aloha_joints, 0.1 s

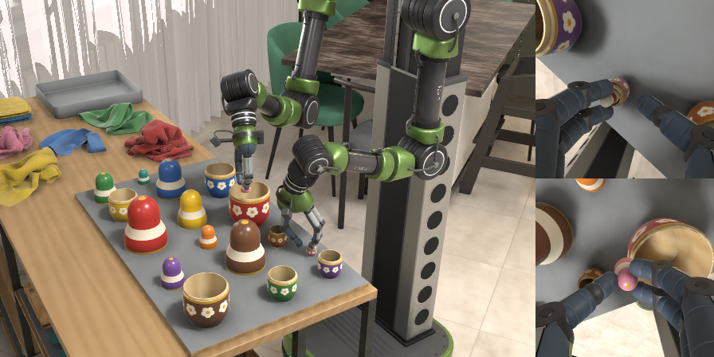R joints -27 13 112 26 -93 147, 485 34 163, 0 0 -100, -36 -93 0, 9, tips 0 -13 145, 12 13 146, -12 13 146. L joints -3 -7 117 19 -94 133, 412 195 48, -15 22 -96, 56 -79 -27, 20, tips 0 19 146, 12 -18 146, -12 -17 146. Torso joints 656. Base. Camera 1256 1343 977, -48 -74 -47, -84 54 0
[-0.057, -0.122, 2.042, 0.331, -1.637, 2.315, 0.16, 0.000, 0.019, 0.146, 0.012, -0.018, 0.146, -0.012, -0.017, 0.146, -0.463, 0.223, 1.960, 0.445, -1.616, 2.558, 0.07, 0.000, -0.013, 0.145, 0.012, 0.013, 0.146, -0.012, 0.013, 0.146, 0.656, 0.000, 0.000, 0.000]

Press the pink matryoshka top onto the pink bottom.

[-0.039, -0.142, 2.039, 0.354, -1.601, 2.292, 0.16, 0.000, 0.019, 0.146, 0.012, -0.020, 0.147, -0.012, -0.018, 0.147, -0.463, 0.226, 1.957, 0.445, -1.617, 2.558, 0.00, 0.000, -0.006, 0.143, 0.012, 0.006, 0.144, -0.012, 0.006, 0.144, 0.655, 0.000, 0.000, 0.000]
